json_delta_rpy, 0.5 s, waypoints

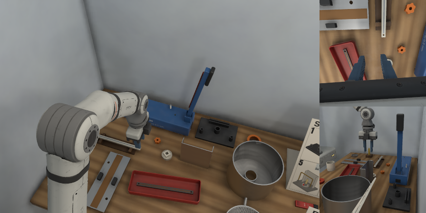R 524 -20 146, 0 -1 -100, 100 0 0, 32. Camera -16 -270 1062, 61 19 -77, 29 -96 -1

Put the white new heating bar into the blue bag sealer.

{"arm": {"position": {"x": 38.7, "y": 72.7, "z": 18.5}, "rotation": {"roll": 0.1, "pitch": -0.2, "yaw": -2.4}}}
